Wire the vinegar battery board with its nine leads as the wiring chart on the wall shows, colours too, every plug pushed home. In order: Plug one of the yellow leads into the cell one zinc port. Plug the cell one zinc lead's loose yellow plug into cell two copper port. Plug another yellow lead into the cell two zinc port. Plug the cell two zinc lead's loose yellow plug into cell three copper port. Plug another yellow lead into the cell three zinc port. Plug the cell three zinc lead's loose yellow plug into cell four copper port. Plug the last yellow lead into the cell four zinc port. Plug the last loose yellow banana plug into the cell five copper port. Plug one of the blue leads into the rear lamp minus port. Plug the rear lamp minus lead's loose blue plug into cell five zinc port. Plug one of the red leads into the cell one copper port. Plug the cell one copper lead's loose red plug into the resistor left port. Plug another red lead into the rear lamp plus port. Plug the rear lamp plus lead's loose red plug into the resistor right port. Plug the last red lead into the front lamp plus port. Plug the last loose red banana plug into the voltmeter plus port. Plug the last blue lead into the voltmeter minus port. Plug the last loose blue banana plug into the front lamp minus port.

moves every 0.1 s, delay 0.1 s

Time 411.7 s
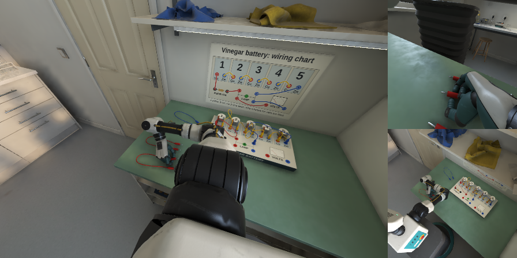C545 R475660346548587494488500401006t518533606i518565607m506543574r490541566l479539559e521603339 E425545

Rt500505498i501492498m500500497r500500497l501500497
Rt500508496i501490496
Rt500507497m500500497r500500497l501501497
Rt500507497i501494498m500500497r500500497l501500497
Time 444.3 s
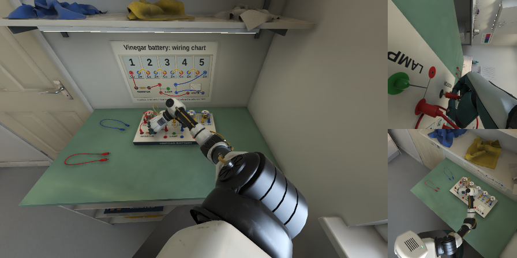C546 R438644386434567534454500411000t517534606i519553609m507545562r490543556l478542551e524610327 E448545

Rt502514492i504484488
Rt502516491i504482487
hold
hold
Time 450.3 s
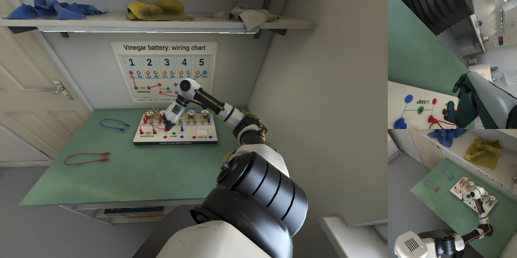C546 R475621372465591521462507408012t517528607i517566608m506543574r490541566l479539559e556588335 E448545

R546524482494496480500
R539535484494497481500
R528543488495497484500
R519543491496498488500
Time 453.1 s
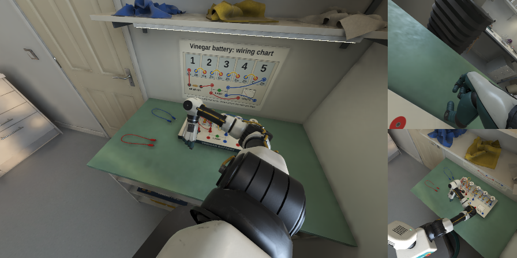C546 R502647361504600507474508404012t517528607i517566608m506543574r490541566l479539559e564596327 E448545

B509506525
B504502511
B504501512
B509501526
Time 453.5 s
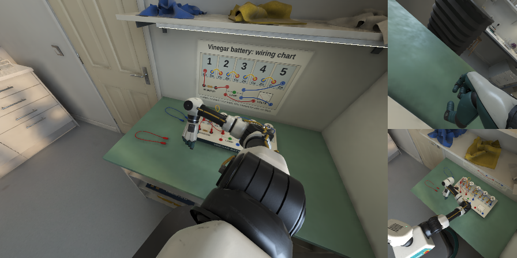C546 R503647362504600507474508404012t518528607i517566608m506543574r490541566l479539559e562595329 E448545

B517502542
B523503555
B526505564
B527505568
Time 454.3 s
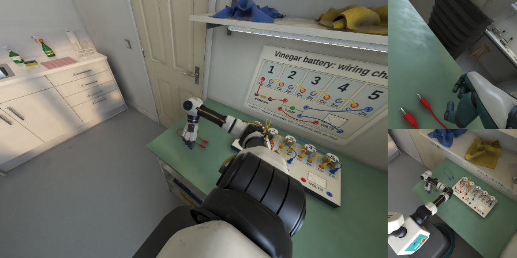C546 R502647361504600507474508404012t517528607i517566608m506543574r490541566l479539559e563595326 E448545

B509502526
hold
hold
hold
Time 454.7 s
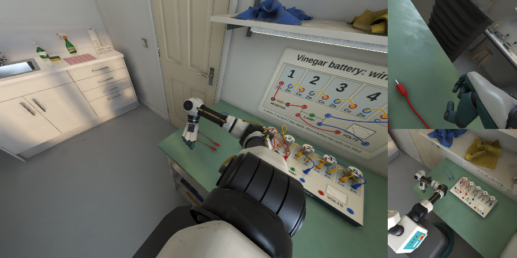C546 R503647361504600507474508404012t518528607i517566608m506543574r490541566l479539559e561595328 E448545

hold
hold
hold
hold
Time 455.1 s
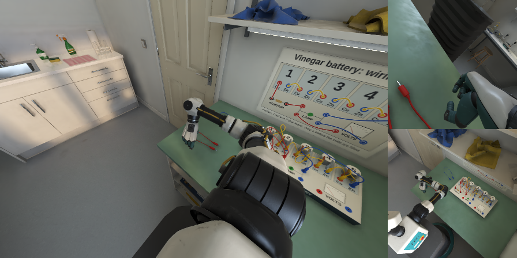C546 R502647362504600507474508404012t517528607i517566608m506543574r490541566l479539559e560596329 E448545

hold
hold
E496500
E477500
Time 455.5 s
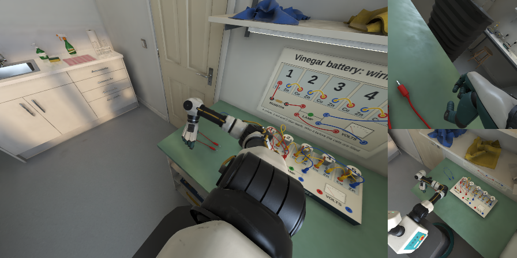C546 R502647362504600507474508404012t518528607i517566608m506543574r490541566l479539559e560596329 E448545

E448500
E423500
E417500
E434500
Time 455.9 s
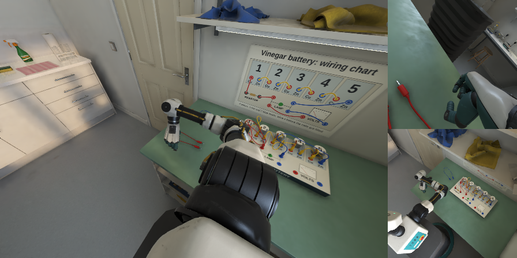C546 R473647359502600508495508400012t518528607i517566608m506543574r490541566l479539559e537596339 E435545

hold
hold
hold
hold
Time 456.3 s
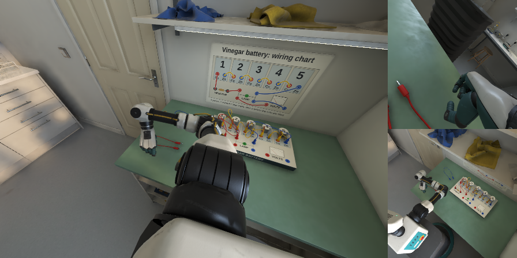C545 R450647352501600508513508401012t518528607i517566608m506543574r490541566l479539559e517596344 E425545

hold
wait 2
R505497504500502499500
R511496512499505498500
R522494524497513495500
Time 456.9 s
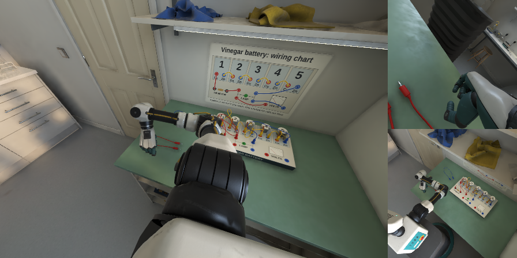C545 R452646353502600508511508401012t518528607i517566608m506543574r490541566l479539559e517595345 E425545

R531493533495521492500
R535494539495524491500
R533498537495523492500
R522505524497515495500
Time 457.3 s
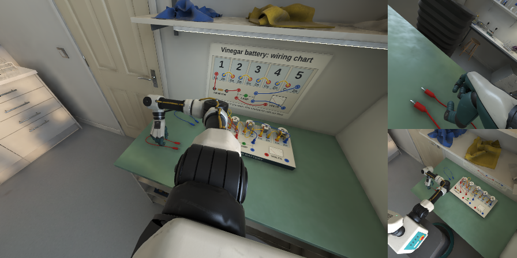C546 R464645367514599499483502401012t518528607i517566608m506543574r490541566l479539559e522580350 E425545

R511509510
R503507501
hold
R500499498500500500500
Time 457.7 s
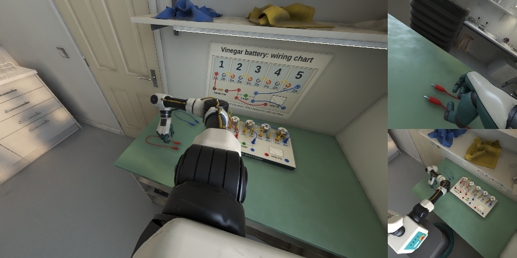C546 R469648372516599496474500403012t517528607i517566608m506543574r490541566l479539559e523580350 E425545

hold
hold
R503499499
R507500500500499500500
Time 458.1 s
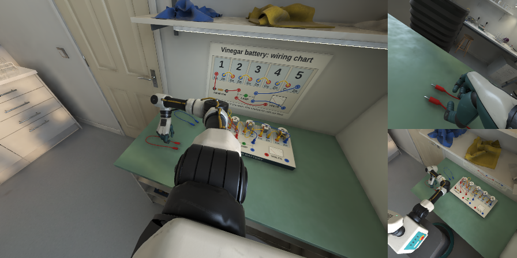C546 R469648372516599495474500403012t517528607i517566608m506543574r490541566l479539559e522580350 E425545

R514503501500497500500
R519507502500497500500
R518512502501498500500
R514515501
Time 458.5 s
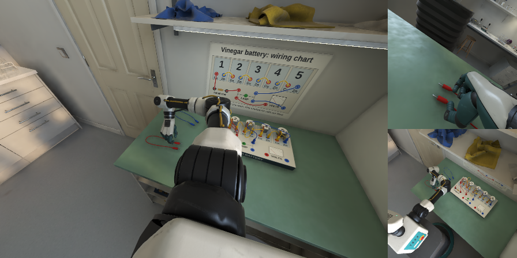C546 R475651373517599496477500403012t517528607i517566608m506543574r490541566l479539559e524578350 E425545

R508515500500499500500
R503513500
R501508503
R502504506
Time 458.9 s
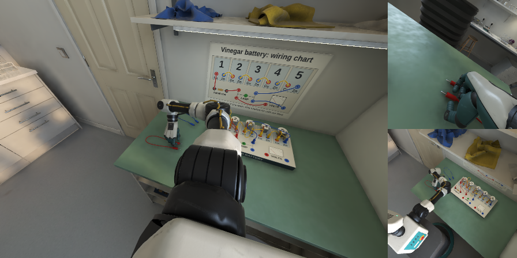C546 R478658374517599496478500402012t517528607i517566608m506543574r490541566l479539559e525582349 E425545

R502502506
R501503505
R501503502
R500503499
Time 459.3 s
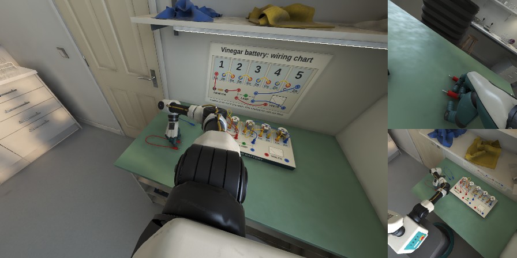C546 R478660377517599496478500402012t517528607i517566608m506543574r490541566l479539559e522587347 E425545

hold
R500500498
hold
hold
Rt500505500i501495500
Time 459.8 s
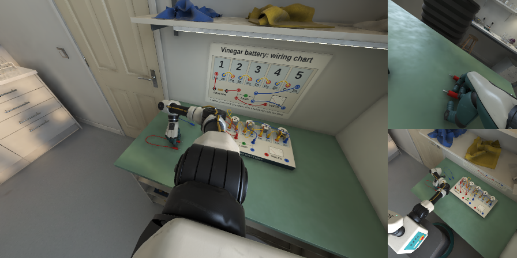C545 R478660377517599497478500402012t518528606i517566607m506543574r490541566l479539559e521588347 E425545

hold
hold
Ri500496500
Ri500496501
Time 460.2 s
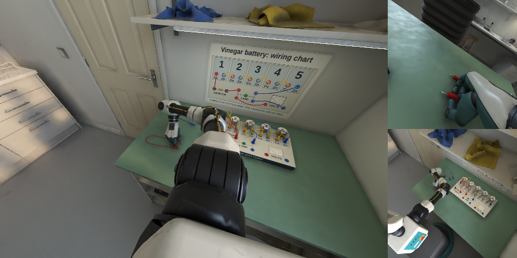C545 R478660377517599497478500402005t518532606i518561607m506543574r490541566l479539559e521588347 E425545

Rt499502501i500496501
Rt500501500i500500501
Rt500502498i500497498m500500499r500500499l500500499
Rt501506497i501494496m500500497r500500497l501500497
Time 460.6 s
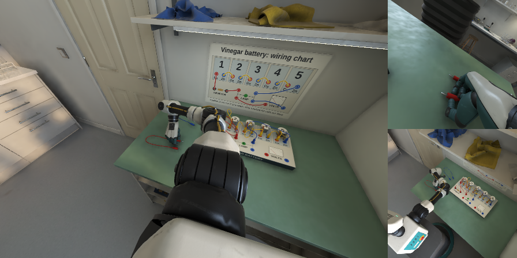C545 R478660377517599496478500402003t518533606i518558608m506543574r490541566l479539559e521588347 E425545

Rt501509496i502491495
Rm500500497r500500497l501501497
Rt501509496i502491496m500500497r500500497l501501497
Rm500500497
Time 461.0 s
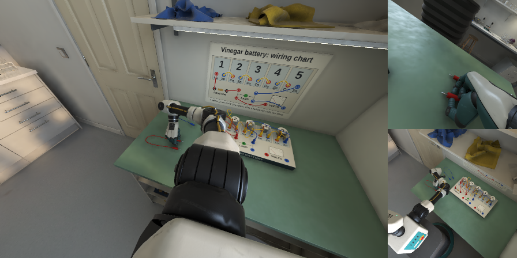C546 R478661377517599496478500402001t518534605i519557607m506543570r490541562l479539556e521589347 E425545

Rm500500497r500500497l500500498
Rm500500497l500500498
R501498499t501513494i501488494m500500497r500501497l500500498
R501497499t501514493i501487493m500500497l500501498
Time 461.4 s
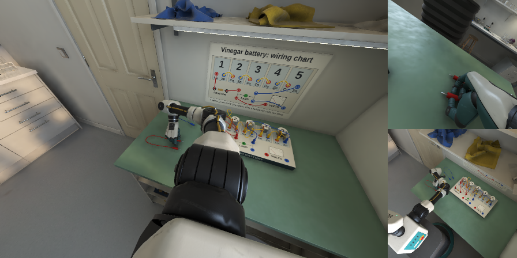C546 R478661377517599496478500402000t518535605i520557607m506543566r490541559l479540553e521589347 E425545

R500493498t502515493i502486492
R498486497t502511495i501489494m500501498r499501498
R489477493500499501500t501506497i500493497l500501499
R474468485501496505500m500501499
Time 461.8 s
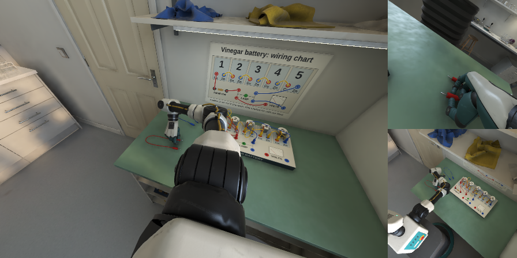C546 R478657377517599496478500402000t518535606i522557608m506544563r490542557l479541551e522586348 E425545

R461463478501493509500t501506497m500501499r500501499
R455465474501490513500t501507497
R453468473501488516500t501509496i502491495
R452469473502486517500t501511495i502489494
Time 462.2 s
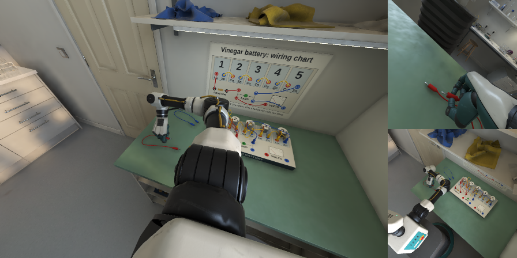C546 R461644368503600499490499401001t518535606i518557608m506545562r490543556l478542551e523578351 E425545

R452470473502485519500t502512494i503488493
R453471473501485519500t502513493i503487492
R452471473501486519500t502515492i503486491
R452471474501487517500
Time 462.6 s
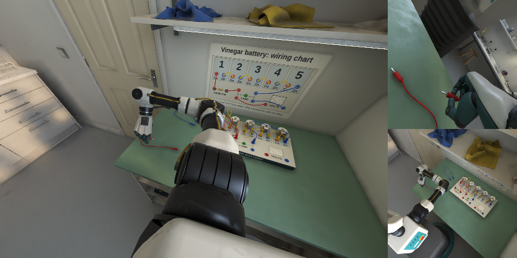C546 R440631357476597499511502401001t519535606i518556608m506545562r490543556l478542551e518582350 E425545

R453471475502488515500t501513494i503487492
R456473476501490513500t500508497i501491495
R464479480501493509500t500506498i501493496
R475485486501496505500
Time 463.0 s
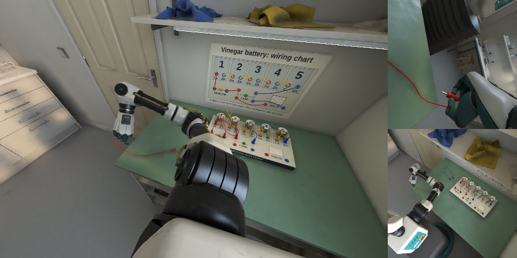C545 R420620347457590495526508404001t518535606i518557608m506545562r490543556l478542551e504593346 E425545

R487491492500498502500
hold
hold
hold
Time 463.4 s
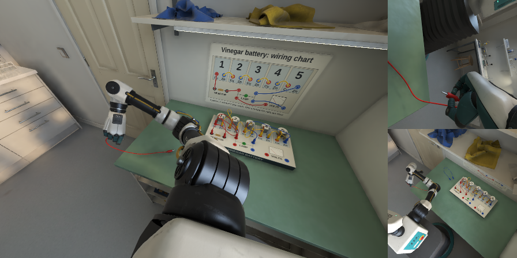C545 R415617345455589494529509405002t518535606i518557608m506545562r490543556l478542551e495597342 E425545

hold
hold
hold
hold
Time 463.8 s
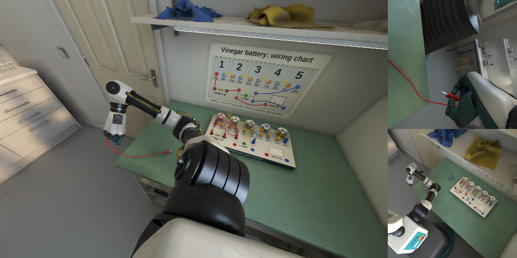C545 R415617345455589494529509405002t518535606i518557608m506545562r490543556l478542551e495597342 E425545

hold
hold
hold
hold
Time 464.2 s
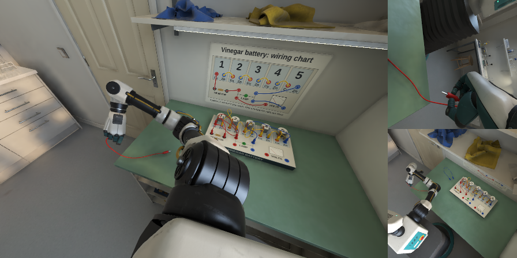C545 R415617345455589494529509405002t518535606i518557608m506545562r490543556l478542551e495597342 E425545

R501498498
B496500492
B488499478
B478498462
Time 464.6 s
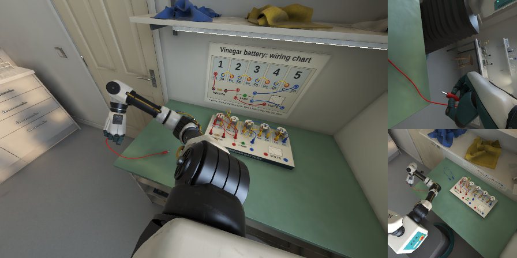C546 R416618344455589494529508405002t518535606i518557608m506545562r490543556l478542551e495597342 E425545

B470498449
B463498437
B460498432
B460498431
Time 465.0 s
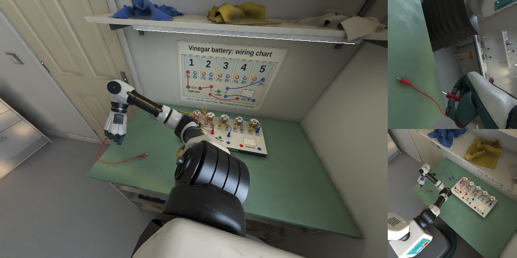C546 R416617344455589495529509405002t518535606i518557608m506545562r490543556l478542551e492596343 E425545

B462499434
B467499441
B474499453
B483499469
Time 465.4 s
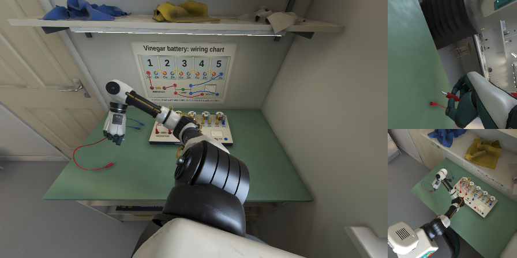C545 R415617344454589494529509405002t518535606i518557608m506545562r490543556l478542551e490597343 E425545

B492499485
B495498489
B490495480
R501499500 B480490464
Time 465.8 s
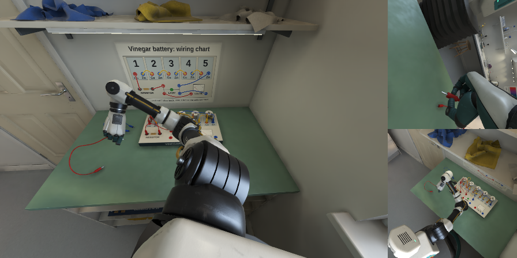C545 R415617344455589494529509405002t518535606i518557608m506545562r490543556l478542551e494597342 E425545

B472486449
B466484438
B462483432
B462483432
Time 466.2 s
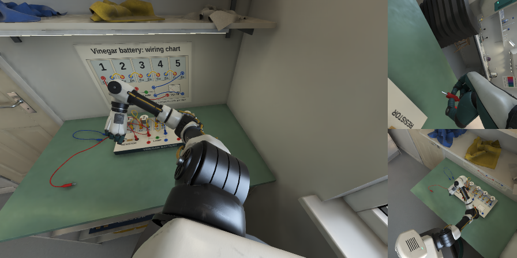C546 R416617345455589495529509405002t518535606i518557608m506545562r490543556l478542551e492596342 E425545

B465485436
B470487445
B477489457
B486493473
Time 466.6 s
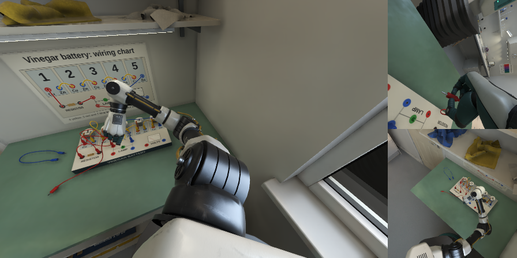C546 R415617344454589494529509405002t518535606i518557608m506545562r490543556l478542551e491597342 E425545

B495497489
hold
hold
hold
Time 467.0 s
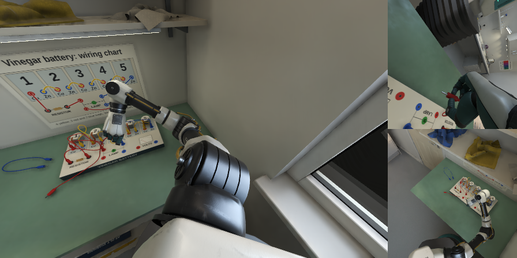C546 R414617344455589494529509405002t518535606i518557608m506545562r490543556l478542551e494597342 E425545

hold
hold
hold
hold
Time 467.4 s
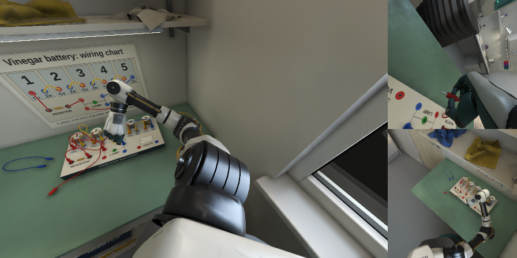C545 R415617345455589494529509405002t518535606i518557608m506545562r490543556l478542551e495597343 E425545

hold
E503500
E521500
E551500
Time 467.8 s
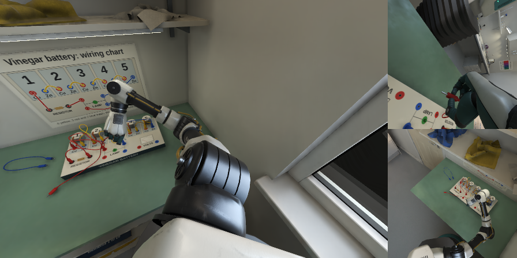C545 R416617345455589495528509404002t518535606i518557608m506545562r490543556l478542551e496597343 E425545

E582500
E599500
E595500
E570500
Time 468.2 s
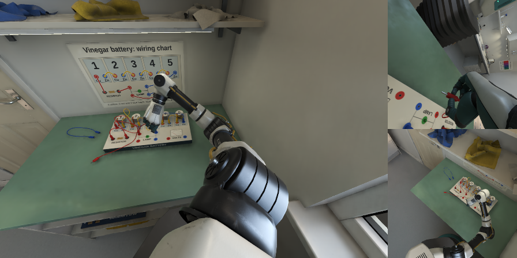C546 R458617366456589510496509400002t518535606i518557608m506545562r490543556l478542551e533597338 E444545

hold
hold
hold
hold
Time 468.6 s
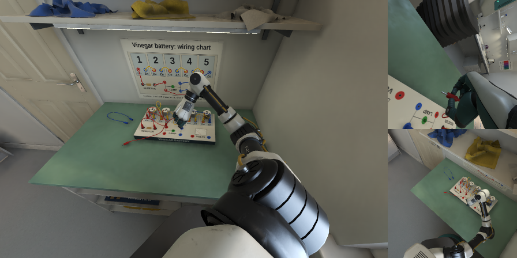C546 R484617372458589518477509403002t518535606i518557608m506545562r490543556l478542551e552597330 E455545

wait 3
R497493499501500501500
R493486499501499503500
R486474500503498506500
R479464498505496510500
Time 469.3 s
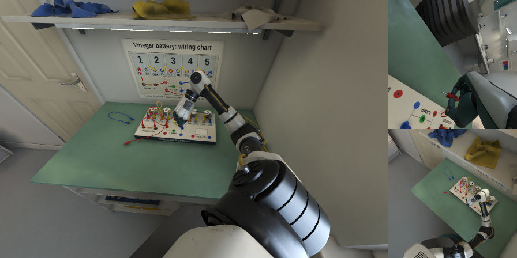C546 R483615372456588518477509403002t518535606i518557608m506545562r490543556l478542551e552596331 E455545

R472459492505493513500
R468460485504490514500
R465470475502487513500
R463481467499485513500
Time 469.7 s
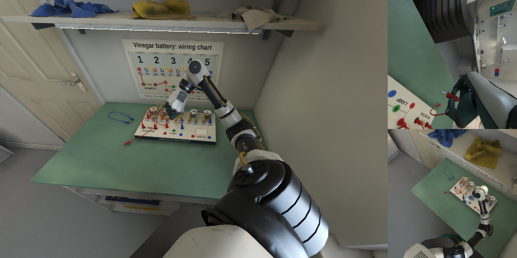C546 R472599369441578519485512402002t518535606i518557608m506545562r490543556l478542551e546594334 E455545

R460493464495486513500
R459501470493490513500t501508496i502491495
R460511492493500512500t501507496i502492495
R465518517495510510500i501493496
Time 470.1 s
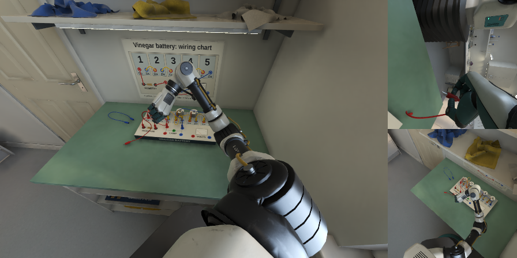C546 R455595356425566502502505400001t518535606i518557608m506545562r490543556l478542551e534600332 E455545

R472523534497516507500i501492495
R478526540499517504500t501509496i502491495
R480532538500517502500t500511495i502490494
R478537530500516502500t501512494i503488493
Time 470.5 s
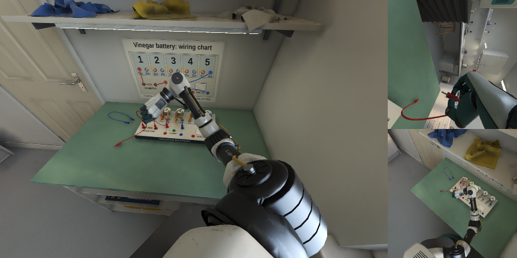C546 R442604368420558513484499401002t518534606i519557608m506545562r490543556l478542551e526605329 E455545

R477544520500514502500t501514493i502487492
R480548513500511501500t501515492i503486491
R496549508500507498500t502515492
R515545507501503496500
